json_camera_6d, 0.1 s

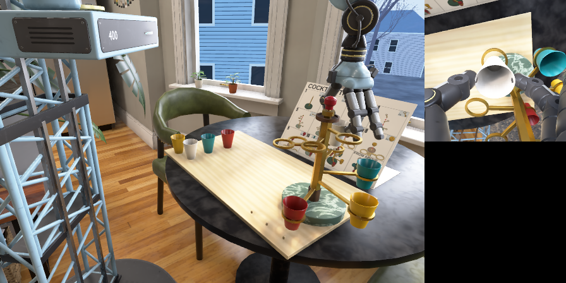R 371 -55 794, 0 91 41, 34 38 -86, 50, tips 0 -38 175, 30 108 171, 0 35 178, -30 97 176. Base. Camera 513, -1 -91 -41
{"arm": {"position": [0.371, -0.055, 0.794], "rotation": [0.941, -0.141, 0.307, 0.337, 0.384, -0.859], "gripper": 0.050, "thumb": [0.000, -0.038, 0.175], "index": [0.030, 0.108, 0.171], "middle": [0.000, 0.035, 0.178], "ring": [-0.030, 0.097, 0.176]}, "base": [0.000, 0.000, 0.000]}

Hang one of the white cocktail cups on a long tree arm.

{"arm": {"position": [0.371, -0.038, 0.802], "rotation": [0.941, -0.139, 0.308, 0.338, 0.382, -0.860], "gripper": 0.035, "thumb": [0.000, -0.029, 0.173], "index": [0.030, 0.109, 0.170], "middle": [0.000, 0.021, 0.175], "ring": [-0.030, 0.098, 0.176]}, "base": [0.000, 0.000, 0.000]}
